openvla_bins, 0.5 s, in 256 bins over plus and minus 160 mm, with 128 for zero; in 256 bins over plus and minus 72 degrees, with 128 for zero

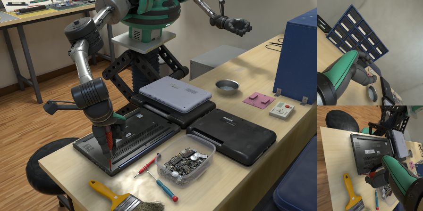R -133 125 767, 13 94 32, 1 -32 95, 10, tips 16 33 124, 24 59 125, 6 57 125, -10 44 56, -22 42 50. L 373 -357 1317, -19 52 -83, -98 -5 20, 42, tips 15 -18 124, 23 -75 126, 6 -75 125, -10 -40 66, -21 -39 60. Base. Camera 584, -2 -86 -51

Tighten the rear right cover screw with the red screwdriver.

127 121 124 128 127 128 2 128 128 128 128 128 128 128 128 128 128 128 128 128 128 128 128 128 128 128 128 128 112 128 128 128 128 128 128 128 128 128 128 128 128 128 128 128 128 128 128
